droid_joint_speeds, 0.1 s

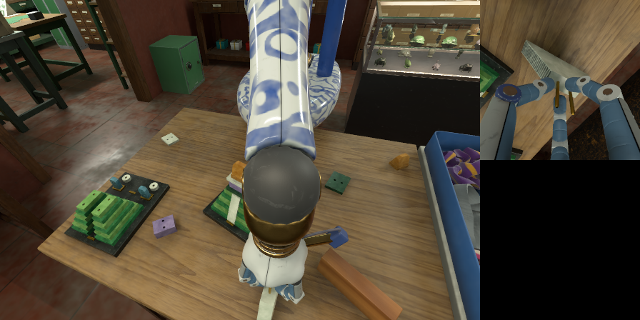R joints -14 57 3 64 -2 59 17, 634 162 897, -1 0 -100, 100 0 -1, 17, tips 0 -17 147, 14 8 146, -15 8 146. Torso joints 571. Base. Camera 777 189 1318, -65 -31 -69, -37 93 -7

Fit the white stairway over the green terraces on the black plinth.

[0.00, -0.05, 0.00, 0.09, 0.00, -0.04, 0.01, 0.88, 0.000, 0.000, 0.000, 0.000, 0.000, 0.000, 0.000, 0.000, 0.000, 0.000, 0.000, 0.000, 0.00]
